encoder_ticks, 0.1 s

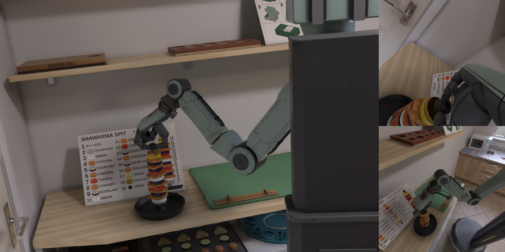R joints -59 32 103 10 -99 -27, 366 566 1130, 16 0 -99, 3 100 0, 12, tips 22 34 129, 24 76 130, 8 53 79, -13 49 71. Torso joints 748. Base. Camera -1034 226 1617, 95 13 -28, 11 -99 -9
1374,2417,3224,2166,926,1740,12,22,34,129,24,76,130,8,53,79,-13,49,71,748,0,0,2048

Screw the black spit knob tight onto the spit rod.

1313,2409,3240,1975,926,1944,0,23,43,125,26,66,126,8,53,77,-13,50,69,748,0,0,2048
